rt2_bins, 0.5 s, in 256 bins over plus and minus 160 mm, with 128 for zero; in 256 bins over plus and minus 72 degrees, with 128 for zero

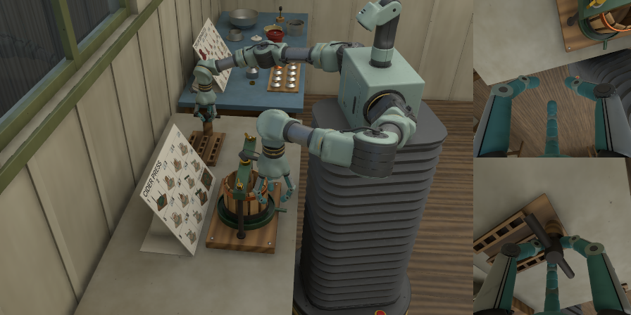R 582 -511 823, 1 0 -100, -96 -27 -1, 21, tips 0 -18 146, 19 11 147, -13 8 146. L 403 308 1055, -1 0 -100, 3 -100 0, 47, tips 0 32 147, 27 -16 147, -27 -16 146. Base. Camera 563 1289 1926, -5 -80 -60, -100 8 -2

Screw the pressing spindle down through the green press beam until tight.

0 128 128 186 128 128 128 245 128 132 126 124 126 124 132 127 125 128 128 128 128 128 128 169 128 128 128 128 128 128 128 128 128 128 128 128
